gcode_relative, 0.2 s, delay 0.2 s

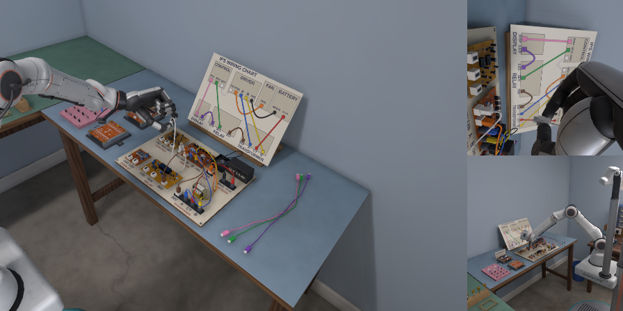R 777 135 977, 31 -81 -50, 95 30 10, 0, tips 25 51 153, 26 79 156, 9 64 89, -14 61 79, -31 60 72. Base. Camera 114 -591 1719, 62 42 -66, 63 -77 11

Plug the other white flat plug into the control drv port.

G91 G1 X8.8 Y9.4 Z-30.3 A-0.2 B-0.3 C-2.4 S0.0
